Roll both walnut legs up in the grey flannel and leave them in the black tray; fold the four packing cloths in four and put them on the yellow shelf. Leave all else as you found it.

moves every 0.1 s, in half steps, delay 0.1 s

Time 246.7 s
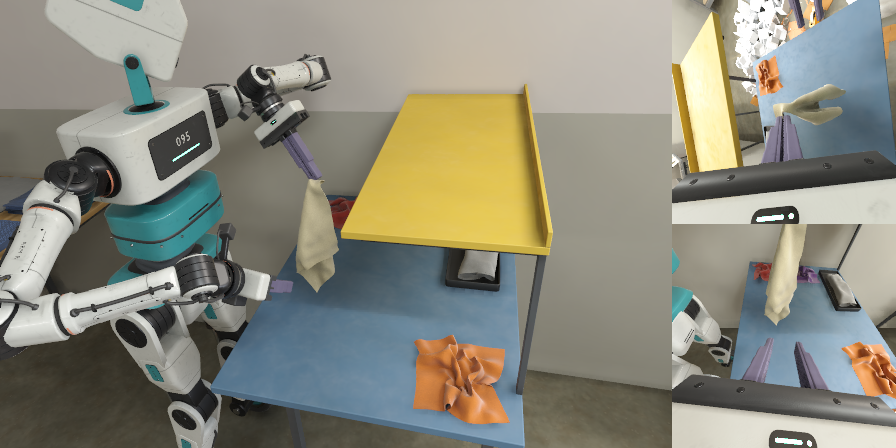C531 R458657452533564569590500457040e363616386 L479623506548578461422559522002e477585600

R499502496496504501500 L507500466
R497502492495506504500 L511502447
R496502489493508505500 L512502438
R495502487491510505500 L514502436e510490439
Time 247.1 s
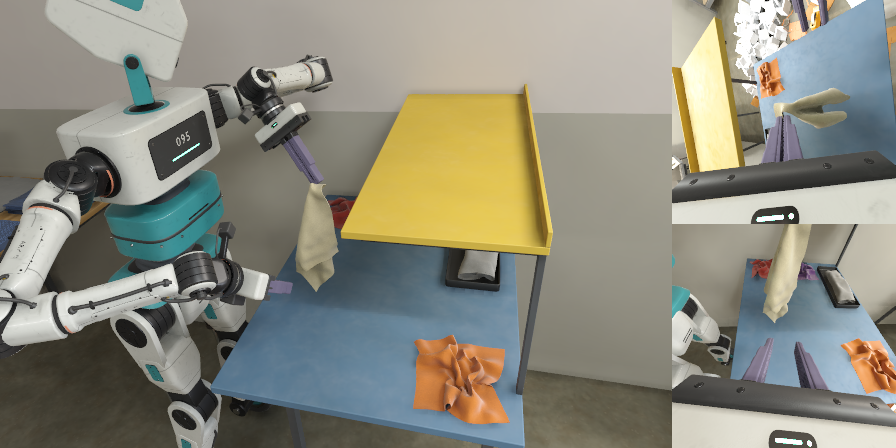C531 R458657452534566567589500455040e362615386 L480623501548579461422559522002e479584593

R495502485491510505500 L512502437
R497502484489510506500 L510502439
R496504482489510506500 L506504445497498499500
R496502482491510505500 L502504453
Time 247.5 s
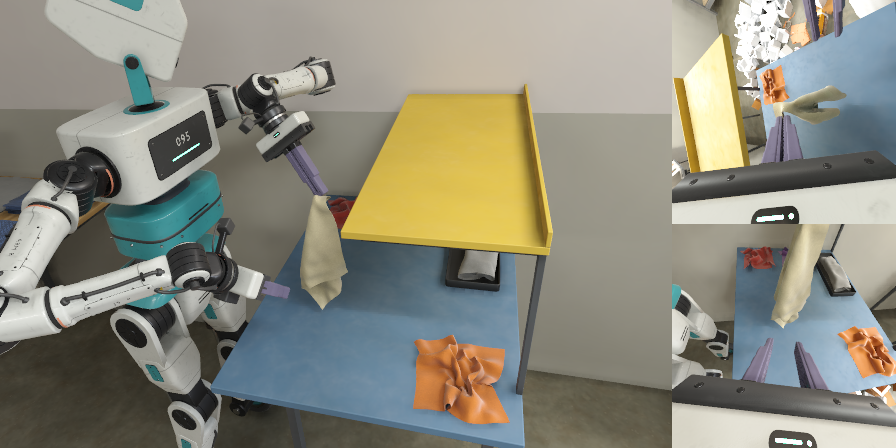C531 R457658448536572559585500448040e361613385 L483624486548579462422558522002e481583579

R497502480491512505500 L497508461500500500500
R498506477490518508500 L494518466501502502500
R497512473490522508500 L493530468499500504500
R498512477492522507500 L495538479499500504500
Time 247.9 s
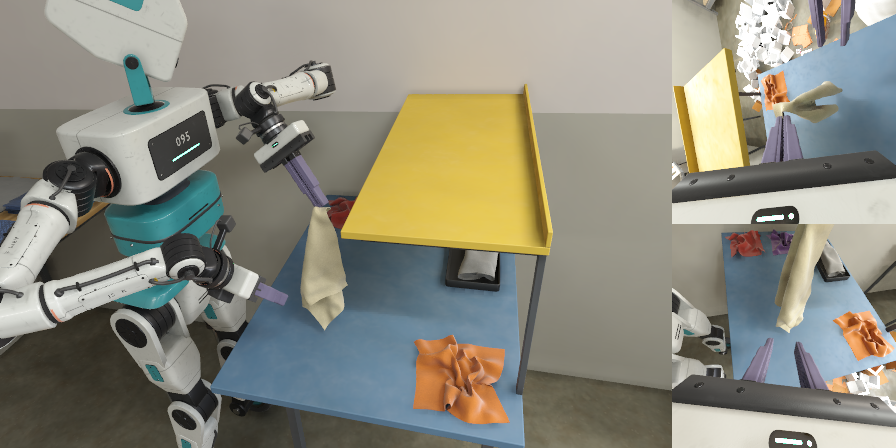C531 R456658445538577552581500441040e360611385 L483625478549579462422558521002e481583570

R500512483492520507500 L496540489502500506500
R505510490494516506500 L494540502503500508500
R506508498496510506500 L494540513503500508500
R505506502496508506500 L493540523503500508500
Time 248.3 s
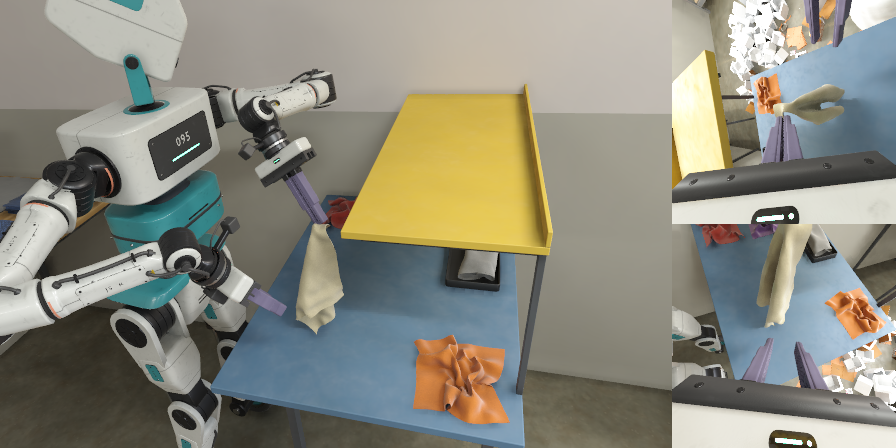C531 R456661440541582539569500428040e359610385 L482635474545582463419554522002e482588567

R506504504495508504500 L492540532503500509500
R508504506497508503500 L490540539503500509500
R509506507497508503500e519496500 L490540544505498509500
R509506507495508504500e522498501 L491540546505498509500e499514539
